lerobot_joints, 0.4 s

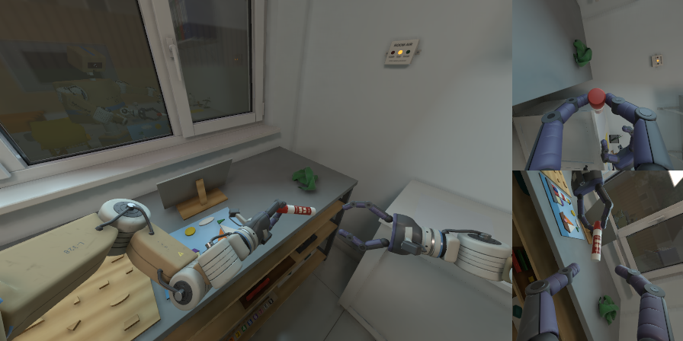R joints 70 56 -83 97 -9 28 96, 494 -138 183, 32 93 -18, 50 0 87, 54, tips 0 -35 146, 0 35 146. L joints 71 22 -116 118 70 -59 -156, 497 42 178, 90 -40 -16, 8 -22 97, 19, tips 0 17 145, 0 -19 146. Torso joints 413. Base. Head 14 31. Camera 118 20 544, 82 21 -52, 25 -97 0
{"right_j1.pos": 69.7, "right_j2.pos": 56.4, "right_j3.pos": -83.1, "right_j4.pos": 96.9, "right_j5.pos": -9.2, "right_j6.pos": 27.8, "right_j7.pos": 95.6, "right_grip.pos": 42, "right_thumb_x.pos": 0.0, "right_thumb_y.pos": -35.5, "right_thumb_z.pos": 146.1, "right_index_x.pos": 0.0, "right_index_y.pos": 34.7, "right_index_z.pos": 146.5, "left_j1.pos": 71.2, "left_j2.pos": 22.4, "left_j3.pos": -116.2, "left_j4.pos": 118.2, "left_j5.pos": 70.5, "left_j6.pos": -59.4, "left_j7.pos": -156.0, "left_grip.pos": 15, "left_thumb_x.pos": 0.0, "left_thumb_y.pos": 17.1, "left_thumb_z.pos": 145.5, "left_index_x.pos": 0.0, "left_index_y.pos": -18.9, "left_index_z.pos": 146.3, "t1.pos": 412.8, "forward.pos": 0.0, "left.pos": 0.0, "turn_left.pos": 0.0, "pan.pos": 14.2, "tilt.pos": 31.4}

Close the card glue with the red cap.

{"right_j1.pos": 69.8, "right_j2.pos": 56.4, "right_j3.pos": -83.1, "right_j4.pos": 96.9, "right_j5.pos": -9.2, "right_j6.pos": 27.8, "right_j7.pos": 95.7, "right_grip.pos": 43, "right_thumb_x.pos": 0.0, "right_thumb_y.pos": -35.2, "right_thumb_z.pos": 146.1, "right_index_x.pos": 0.0, "right_index_y.pos": 34.2, "right_index_z.pos": 146.5, "left_j1.pos": 73.5, "left_j2.pos": 37.2, "left_j3.pos": -115.8, "left_j4.pos": 131.6, "left_j5.pos": 68.9, "left_j6.pos": -65.4, "left_j7.pos": -167.0, "left_grip.pos": 3, "left_thumb_x.pos": 0.0, "left_thumb_y.pos": -4.1, "left_thumb_z.pos": 136.2, "left_index_x.pos": 0.0, "left_index_y.pos": 12.0, "left_index_z.pos": 131.3, "t1.pos": 412.1, "forward.pos": 0.0, "left.pos": 0.1, "turn_left.pos": 0.0, "pan.pos": 14.2, "tilt.pos": 31.4}
